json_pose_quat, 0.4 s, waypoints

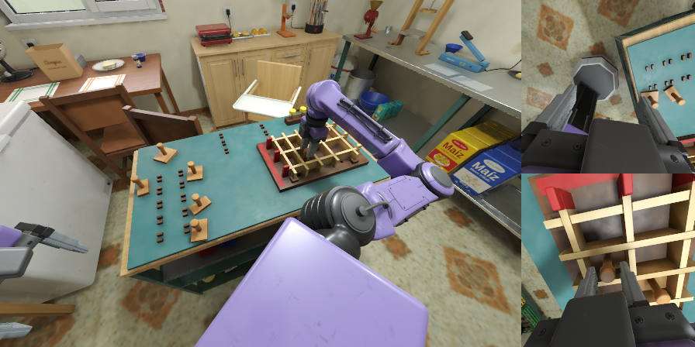R 248 -545 100, 0 0 -100, 85 -53 0, 36. L 370 110 251, 0 0 -100, 48 -88 0, 94. Base. Head -52 52. Camera 96 -60 559, 38 -49 -78, -79 -61 0
{"right": {"position": [0.248, -0.545, 0.100], "rotation": [0.000, 0.875, 0.483, 0.000], "gripper": 0.036}, "left": {"position": [0.370, 0.110, 0.251], "rotation": [0.000, -0.969, -0.248, 0.000], "gripper": 0.094}, "base": [0.000, 0.000, 0.000], "head": [-0.914, 0.901]}

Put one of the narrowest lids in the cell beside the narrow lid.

{"right": {"position": [0.278, -0.482, 0.147], "rotation": [0.001, 0.917, 0.400, 0.000], "gripper": 0.042}, "left": {"position": [0.370, 0.111, 0.251]}, "head": [-0.903, 0.899]}
